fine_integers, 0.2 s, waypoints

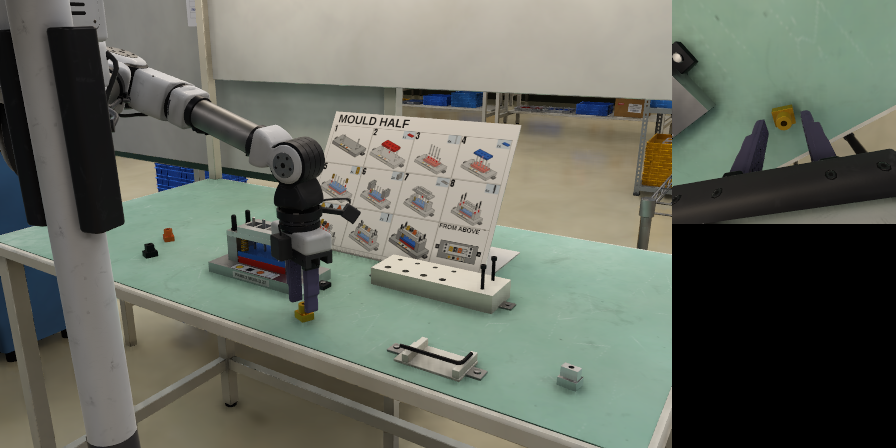R 535 -153 34, 0 -1 -100, -54 -84 1, 40. Base. Camera -283 -599 452, 86 41 -30, 42 -91 -2
53473,-15334,3422,30098,-8791,4,3968,0,0,0

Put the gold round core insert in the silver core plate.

53472,-15334,2622,30106,-8785,27,3968,-6,2,0
